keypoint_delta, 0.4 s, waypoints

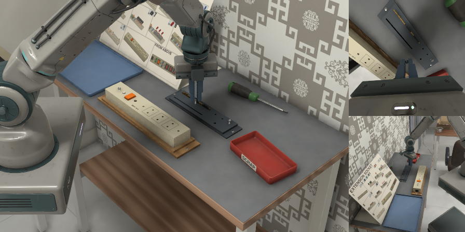R 47 861 1233, 1 100 -1, 100 -1 9, 7. Base. Camera 951, -1 60 80, 100 1 0

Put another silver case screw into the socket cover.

R429501503516499487483500515
